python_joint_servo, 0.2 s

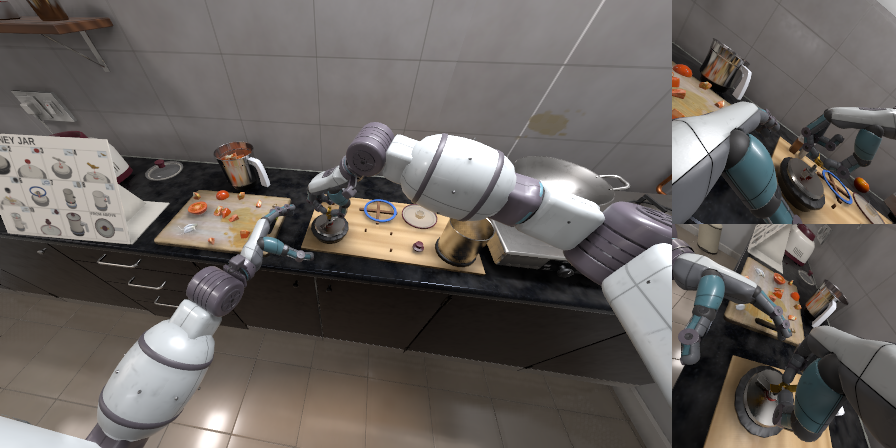R joints 100 27 -78 104 69 -64 4, 677 114 86, 6 -8 -99, 34 94 -6, 4, tips 24 40 133, 27 72 135, 9 55 83. L joints 10 27 -1 132 23 -31 77, 608 186 71, 55 -78 -30, -83 -54 -13, 119, tips 21 26 145, 30 -143 146, 6 -143 147. Torso joints 442. Base. Head 10 47. Camera 213 14 547, 67 12 -73, 17 -99 0
right.servo_j([1.739, 0.472, -1.365, 1.821, 1.200, -1.118, 0.070])
right.gripper.move(0.004)
right.move_thumb(0.024, 0.040, 0.133)
right.move_index(0.027, 0.072, 0.135)
right.move_middle(0.009, 0.055, 0.083)
left.servo_j([0.179, 0.466, -0.011, 2.311, 0.404, -0.538, 1.347])
left.gripper.move(0.119)
left.move_thumb(0.021, 0.026, 0.145)
left.move_index(0.030, -0.143, 0.146)
left.move_middle(0.006, -0.143, 0.147)
torso.move(0.442)
base.move(0.000, 0.000, 0.000)
head.move(0.173, 0.818)

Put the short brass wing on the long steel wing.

right.servo_j([1.738, 0.465, -1.379, 1.820, 1.174, -1.126, 0.074])
right.gripper.move(0.000)
right.move_thumb(0.024, 0.041, 0.132)
right.move_index(0.027, 0.070, 0.134)
right.move_middle(0.009, 0.054, 0.084)
left.move_thumb(0.021, 0.027, 0.145)
